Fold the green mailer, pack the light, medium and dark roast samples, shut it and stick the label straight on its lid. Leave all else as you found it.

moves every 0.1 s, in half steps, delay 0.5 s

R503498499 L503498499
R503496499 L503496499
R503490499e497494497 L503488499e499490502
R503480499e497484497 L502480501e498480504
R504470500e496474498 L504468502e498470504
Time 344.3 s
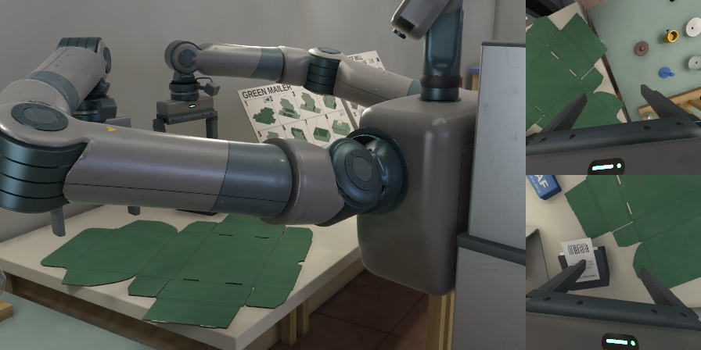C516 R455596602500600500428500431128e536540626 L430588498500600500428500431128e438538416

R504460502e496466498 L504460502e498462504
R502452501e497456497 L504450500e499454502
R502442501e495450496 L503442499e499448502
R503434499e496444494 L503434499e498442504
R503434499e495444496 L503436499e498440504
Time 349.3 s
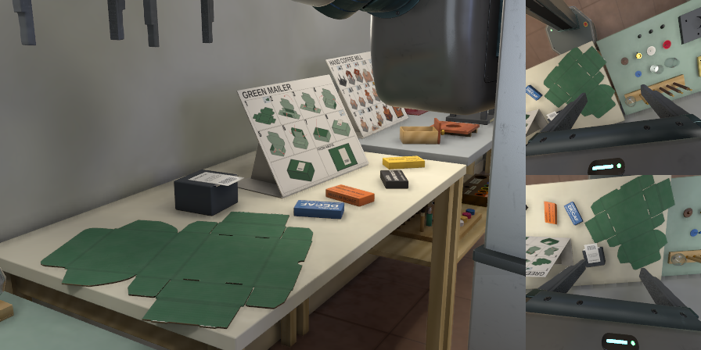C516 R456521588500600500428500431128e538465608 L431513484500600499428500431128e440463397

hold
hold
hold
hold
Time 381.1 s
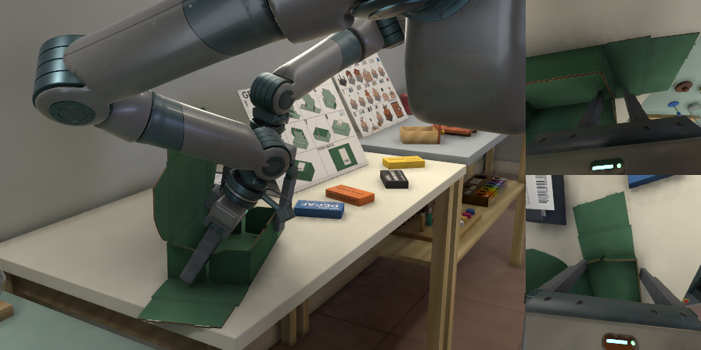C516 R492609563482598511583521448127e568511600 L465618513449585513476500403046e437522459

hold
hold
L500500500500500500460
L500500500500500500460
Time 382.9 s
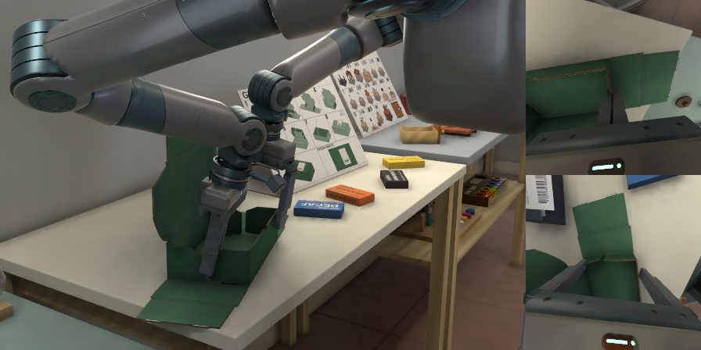C516 R492608563484598510583519448126e568510600 L473616511475597506476500403002e433518453

hold
hold
hold
R502498496
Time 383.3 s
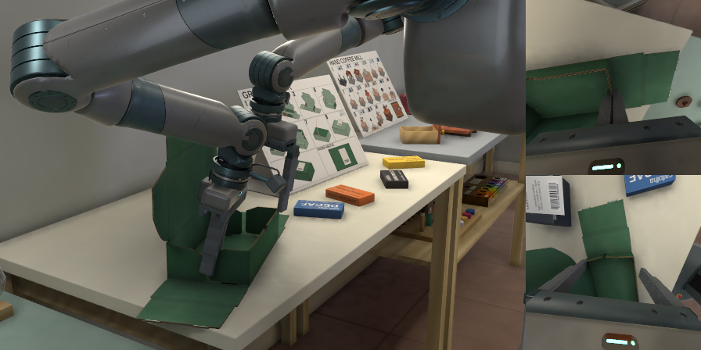C516 R493599562485598509583518447126e569504602 L473616511475597506476500403002e433518453

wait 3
R505502522498516499460 L502502496
R509504548495536498460 L502500495
R516508577493558497460 L505500489
R519508594491572496460 L508500486
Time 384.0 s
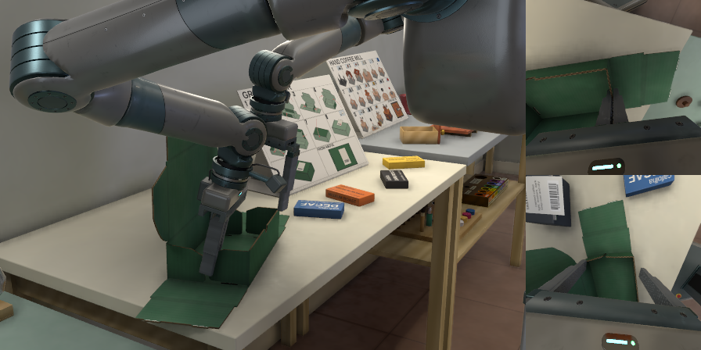C516 R493599562485598509583517447126e569503602 L473616511475597506476500403002e433518453

R524508603489580495465 L510500483
R525510606488584497500e535510514 L513500482
R524510607489586495500 L511500481
R523510609489588495500 L510500483
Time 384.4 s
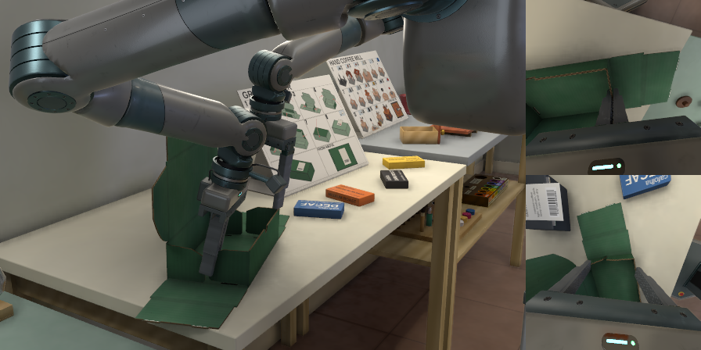C516 R494599565487599509579516441090e570504603 L473616511475597506476500403002e433518453

R521514610489586495500 L507500485
R518522607491580496500 L507500490503500499500
R514536585493562497500 L504500491512500497500
R509550559496544498500 L501500492522500495500e488502444
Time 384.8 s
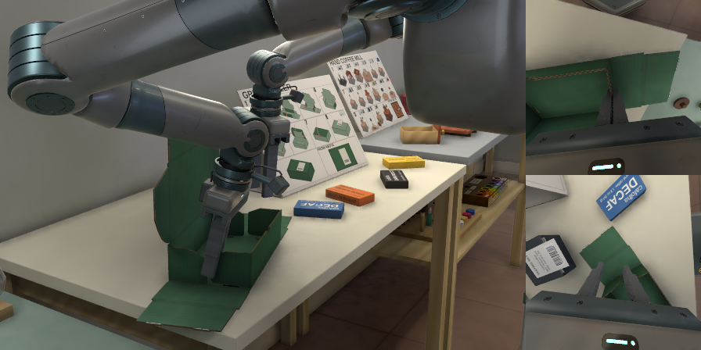C516 R497601582493600507545509411046e577506606 L474616508475597506476500403002e433518452

R504558526498524499500 L500500489530500492500
R500558504 L500502491532500492500
R498542486 L500506491522500495500
R493522473499500502500 L500508496512500497500
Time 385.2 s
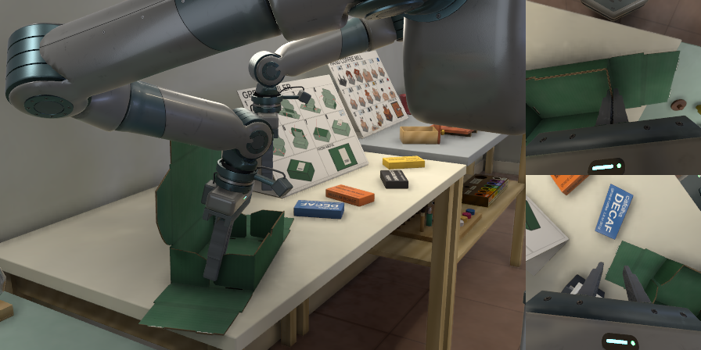C516 R500604601499600502496502400046e582509607 L475616506475597506476500403002e433519450

R490500458489500504500e491502496 L501510498
R486486443478500505500e499504497 L501512498
R482480424468498508500e503510497
R477482406463498510500e507522494
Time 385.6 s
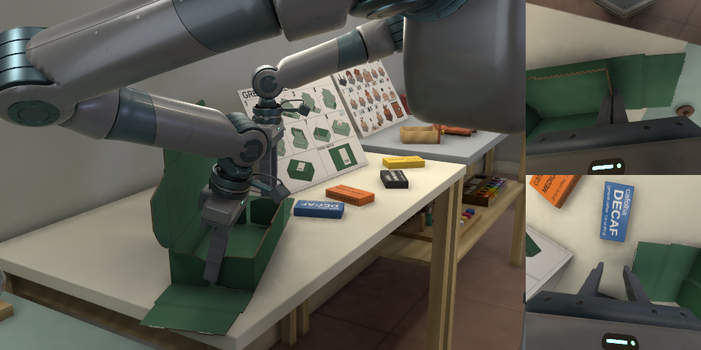C516 R501612609500600499476500403046e581515605 L475616505478596518476513404002e431520439

R477480404462498511500e504524495
R479472416463500510500
R485462441473500507500 L501514503498500499500
R490454463483500503500 L502514505493500501500
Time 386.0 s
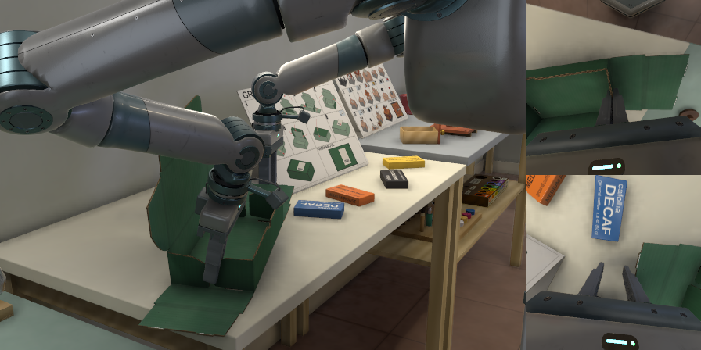C516 R501615605499600497475497403045e581516604 L475616504480595525476521405002e431521434

R491452465 L502514505485500504500
R489452456 L501514507479498504500
R486458439 L501516507472498503500
R484466429 L503516508474498504500
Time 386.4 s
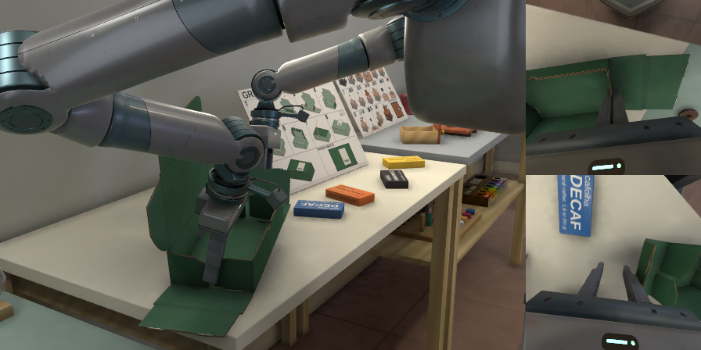C516 R496611589493596473477472407046e582520604 L475616504480595525476521405002e431521434

R481480421 L503516503477498503500
R480494418e471502487 L501514503483498503500e512498551
R482512424500500500500e470510484 L502514501
R486524434503500499500e466510483 L502514501496500500500
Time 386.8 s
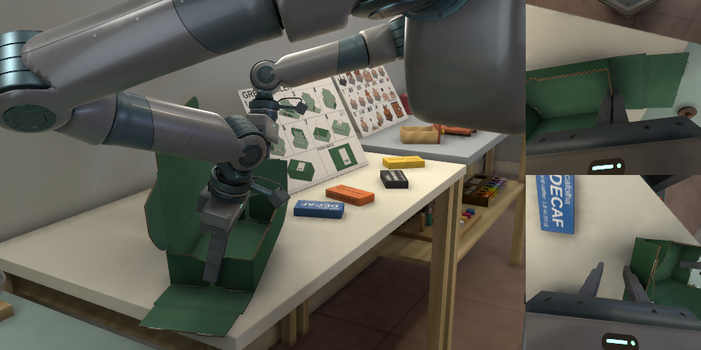C516 R495604582492594466477465409046e582518604 L475616504478595521476516404002e431521438

R487530450510500498500e467512481 L501514498
R492532464517498497500e463506481
R496534479527500493500e453494479
R500536491537500490500e443490475
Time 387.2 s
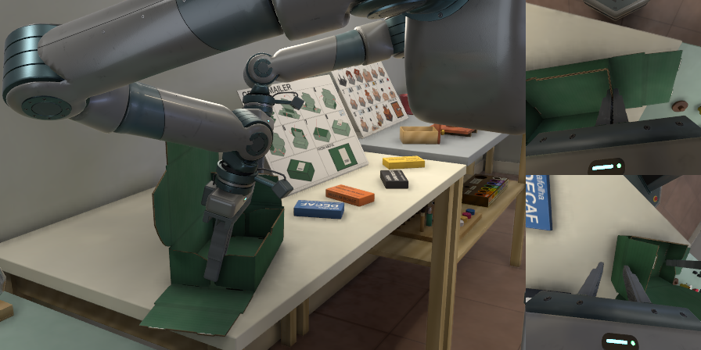C516 R491600569492594466477465409046e579517603 L475616506475597508476502403002e433519449

R502538501543500488500e437488469
R503540508544500489500
R506544516547500488500
R505544522544500489500
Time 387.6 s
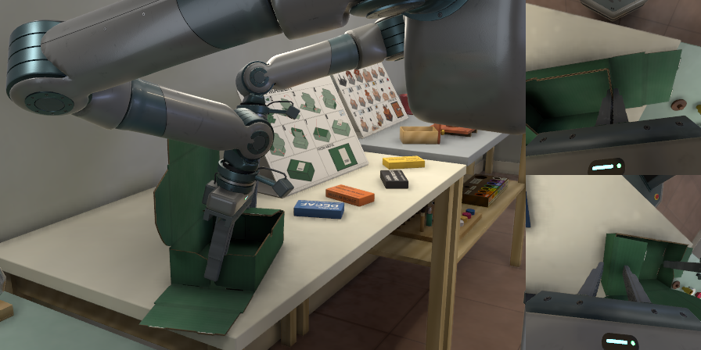C516 R489604561493595471477470408046e574518601 L475617506475597507475500403002e433518451

R506534520532500492500
hold
R503506508507500499500
hold
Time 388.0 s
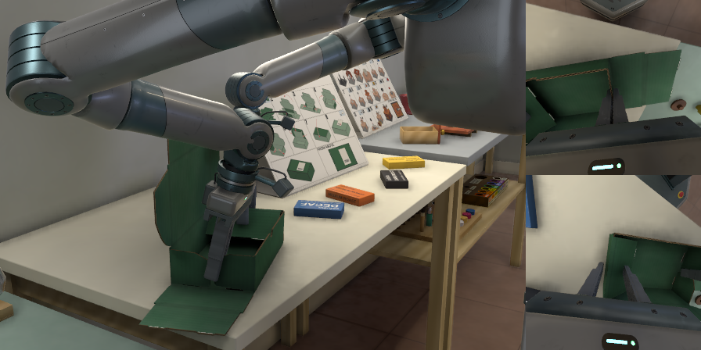C516 R489611560498600493476492403046e564516596 L475617506475597506475500403002e433518451

hold
R500502500497500501462
R497502497493500501500
R497500503486500502500
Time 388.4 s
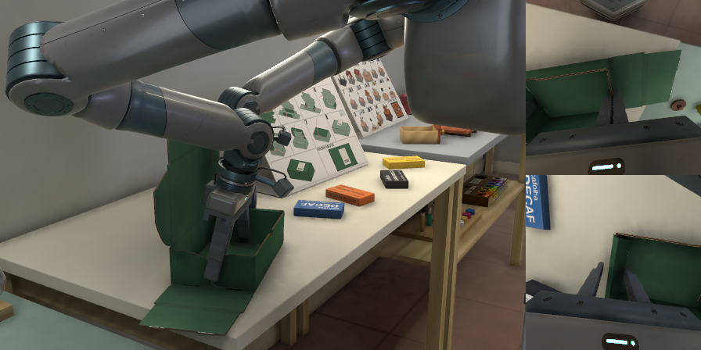C516 R490616562503599512476513404047e557517591 L475617506475597506476500403002e433518451

R499504493482500505500
R499504493485500504500
R500506496490500502500
R499510497503500499500
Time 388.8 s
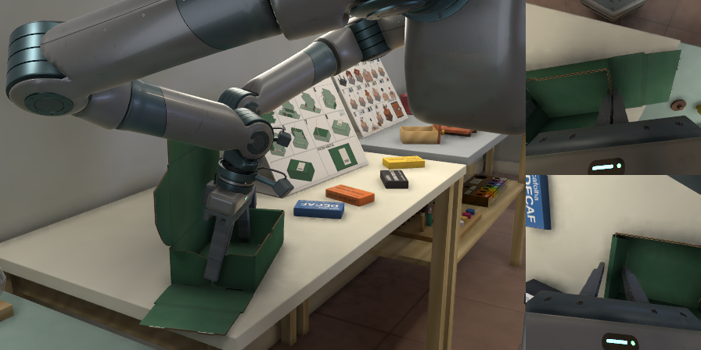C516 R490617562503599512476513404031e556517591 L475617506475597506476500403002e433518451

R501516498514500498500
R501526498517500497500
R499536497512500497500
R500544496
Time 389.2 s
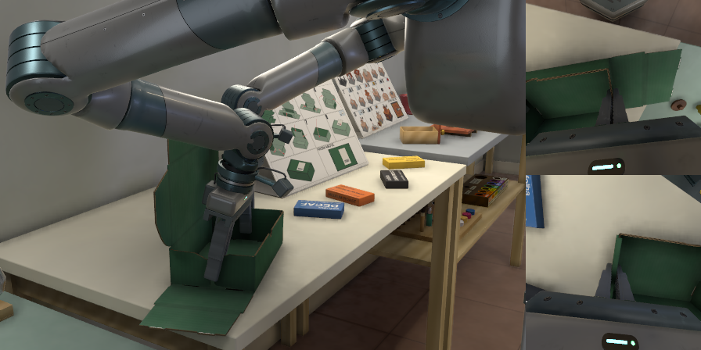C516 R489616562501600502476503403010e561518594 L475617506475597506475500403002e433518451

R500550496
R502536496e491516487
R502522495501500498500e493506492
R504514495
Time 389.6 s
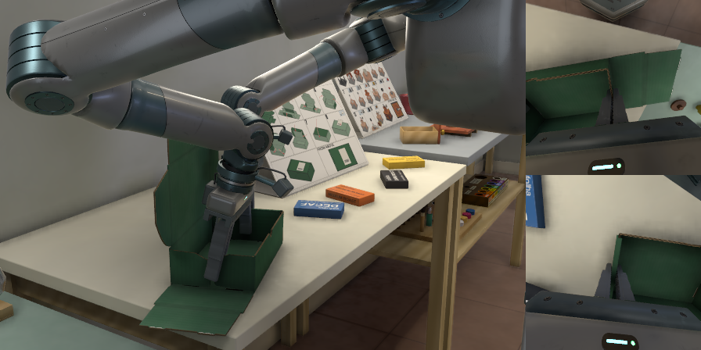C516 R489617562501600505476506403011e560518593 L475617506475597506475500403002e433518451

hold
hold
hold
R502506496499500497497 L501488498500498500540
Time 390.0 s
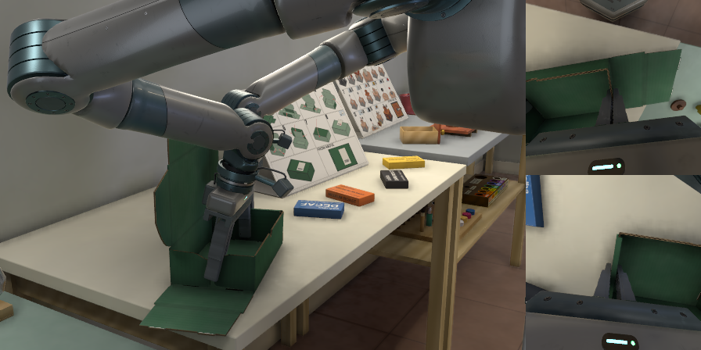C516 R489619563501600506477506403012e559520592 L475617506475597506475500403002e433518451

R502500496494498499500 L501458498500498500540
R503500499496498500497 L499416497500500500529e485448495
L498394486501500498500e481430485
L490416449499500493500
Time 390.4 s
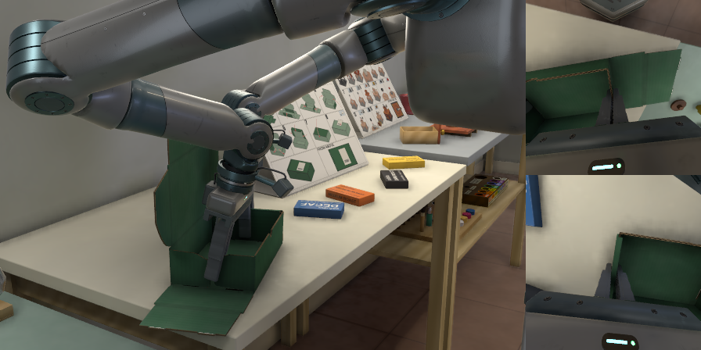C516 R489619562500600505477505403011e560519593 L475617506475597506475500403002e433518451

L482452413497500488500
L474486383495500482500
L470504372493498481500e482474340
L471512369494498480500e494474333
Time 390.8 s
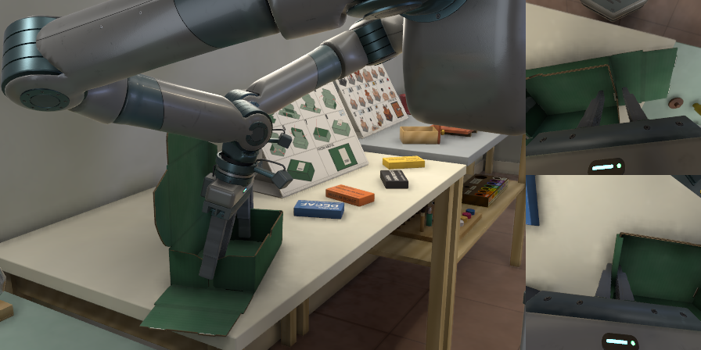C516 R489619562500600501477501403009e561519593 L475613506475597506476500403043e432515450

L472512371496498480500e507472334
L474516372496500480500
R504498502500500500500 L473522380495500482500
R503498503493500501500 L479536405495500487500
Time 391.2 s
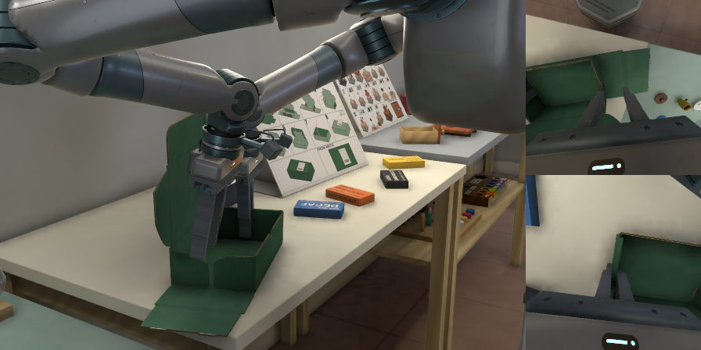C516 R489619562500600501477501403009e561519593 L472600494481598505476500403046e427506435

R503498503483500503500 L486550434495500491500
R502500505478500505500 L497560468498500495500
R502502505478500505500 L501562494
R503502503483500503500 L505546513e493522534
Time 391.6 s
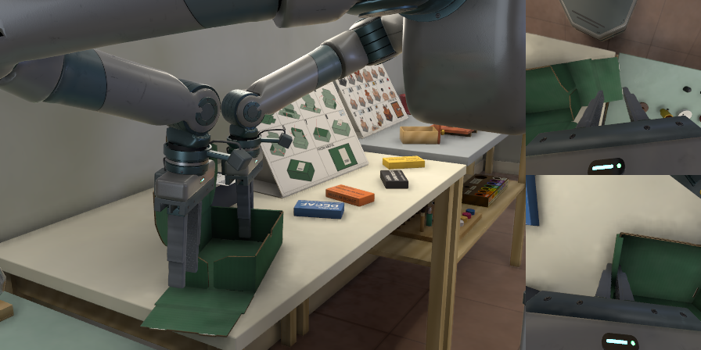C516 R489619562500600501477501403009e561519593 L467602471493600502476501403046e427502405

R504504502 L508524526
L512498541512500499500
R503506499 L515484555522498495500
L519478570532500492500
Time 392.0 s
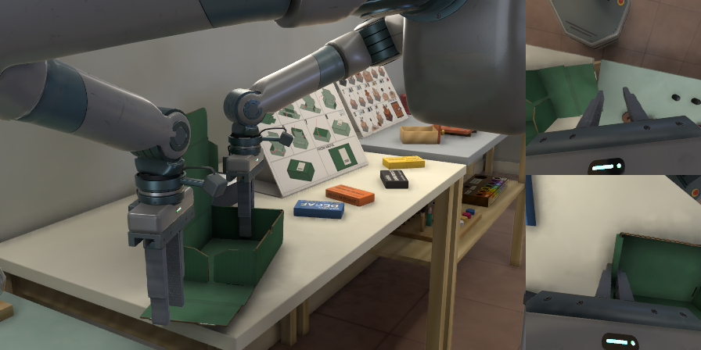C516 R489619562499600494477494403009e564520595 L463610458500600500476500403046e431502391

L521476584539500491500
L523474594542502490500
L523472585539502491500
R502506486496500500500 L518464563529500493500e501494487
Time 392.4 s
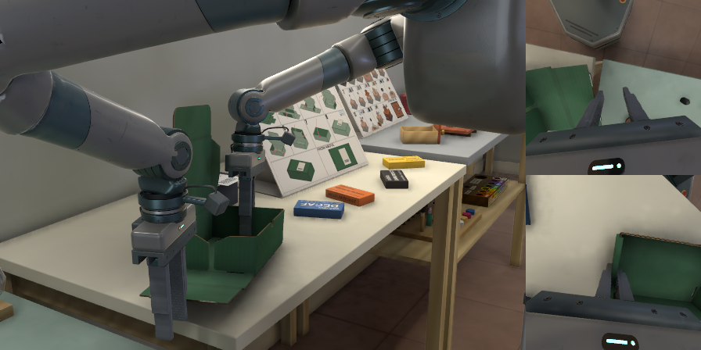C516 R489619563497599487478486403009e567522596 L464616462501600502476502403045e430505396

R503506488500500500500 L513454539520500496500
R501506483503500499500 L512450543
R499506482505500498500 L515452555
R500506480508500497500 L519462570
